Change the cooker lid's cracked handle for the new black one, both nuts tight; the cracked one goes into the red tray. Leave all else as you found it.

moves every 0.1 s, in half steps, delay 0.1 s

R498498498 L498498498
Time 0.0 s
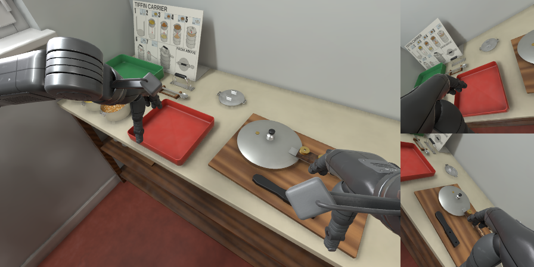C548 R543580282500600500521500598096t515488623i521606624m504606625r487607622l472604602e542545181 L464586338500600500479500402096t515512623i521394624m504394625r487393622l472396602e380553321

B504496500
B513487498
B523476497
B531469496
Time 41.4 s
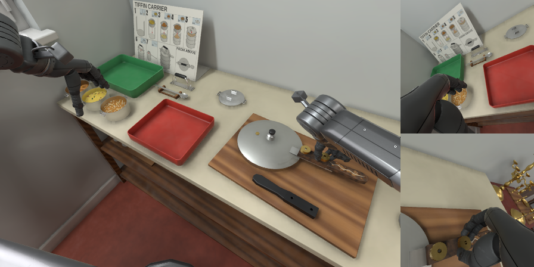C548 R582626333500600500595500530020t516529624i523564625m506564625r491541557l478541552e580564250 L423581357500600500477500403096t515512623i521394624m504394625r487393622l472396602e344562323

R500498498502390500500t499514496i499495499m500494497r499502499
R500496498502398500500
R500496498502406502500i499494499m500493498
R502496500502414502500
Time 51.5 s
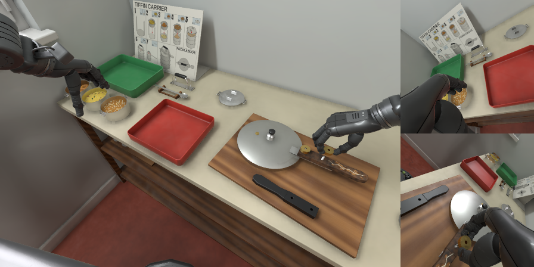C548 R583618333500600499410501544019t515530624i523564625m506565625r490543556l478542551e580572255 L424581357500600500477500403096t515512623i521394624m504394625r487393622l472396602e344562323

Re501500488
hold
hold
R507502511
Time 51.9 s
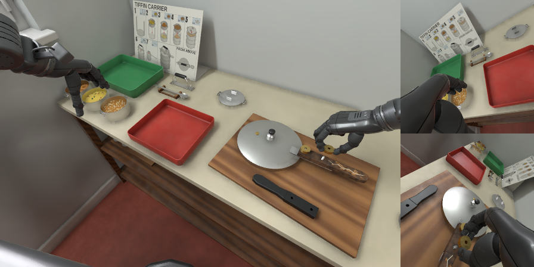C548 R583617334500600500417499555019t515531624i523564625m506565625r490543556l478542551e581572250 L423581357500600500477500403096t515512623i521394624m504394625r487393622l472396602e344561323

R515506527
R527520550500500498500
R532534561
R525556548
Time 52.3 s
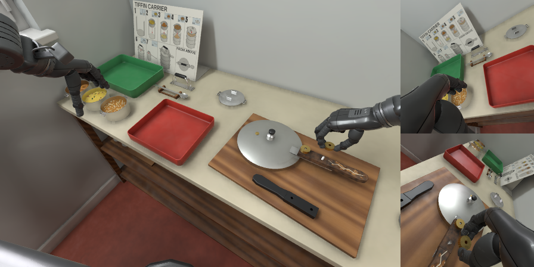C548 R586619339500600500417500555019t515531624i523564625m506565625r490543556l478542551e579573258 L424581357500600500477500403096t515512623i521394624m504394625r487393622l472396602e344561323

R513570525
R504566504
R500550498
R498528498e501508508
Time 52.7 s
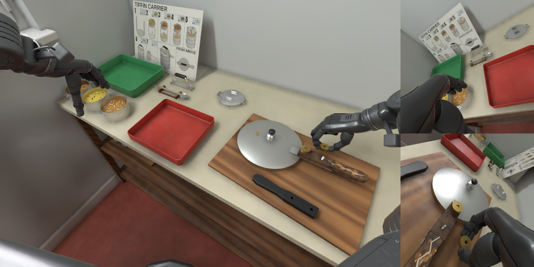C548 R590633346500600500417500555019t515531624i523564625m506565625r490543556l478542551e575578268 L424581357500600500477500403096t515512623i521394624m504394625r487393622l472396602e344561323

R498514500
hold
hold
Rt502513496i499494498m500493497
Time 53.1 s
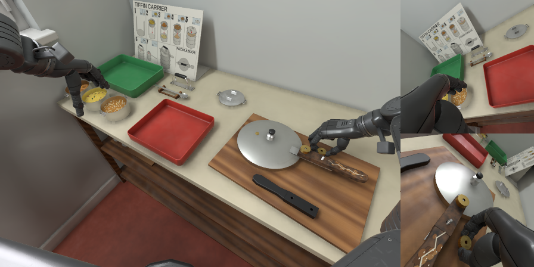C548 R590637346500600500417500555019t515531624i523564625m506565625r490543556l478542551e575580269 L423581357500600500477500403096t515512623i521394624m504394625r487393622l472396602e344562323

hold
hold
hold
Rt502514496i499493498
R496496498t502515496m499493498
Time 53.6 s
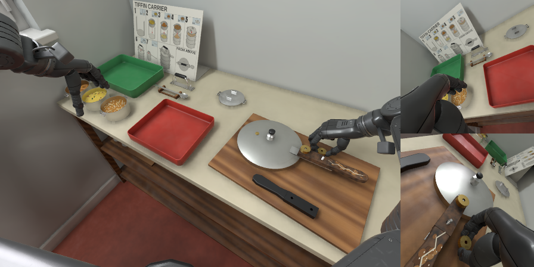C548 R590637346500600500417500555019t515530624i523564625m507564624r490543556l478542551e575580269 L424581357500600500477500403096t515512623i521394624m504394625r487393622l472396602e344562323

hold
hold
hold
R498496498500504500500t501507498i500497499m500496499
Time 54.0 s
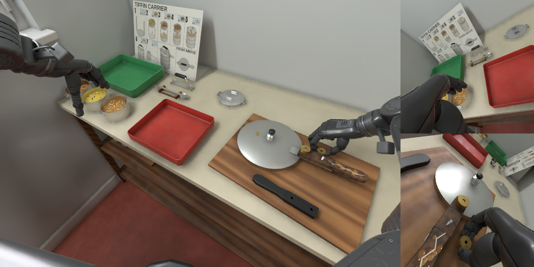C548 R590637346500600500417500555018t515531624i523564625m506564625r490543556l478542551e575579269 L424581357500600500477500403096t515512623i521394624m504394625r487393622l472396602e344562323

R498496498500508500500t500500499i500499500m501500500
R498496498500510500500t500499500i500501500m500501500
R498492498500510500500t500499500i500502500m500502500
R498480498t500499500i500503500m500502500
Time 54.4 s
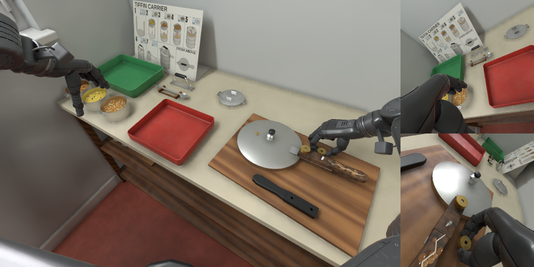C548 R590637346500600500420500560022t515529624i524565625m506566625r490543556l478542551e576579267 L424581357500600500477500403096t515512623i521394624m504394625r487393622l472396602e344562323

R498464498t500498500i500503500m500503500
R496434498500502500500t500491500i500509500m500508500r500499504l500499503
R496412498500510500500t500486501i500513501m500512500
R492424497500540500500t500488500i500510500r500498507l501498506e517466450
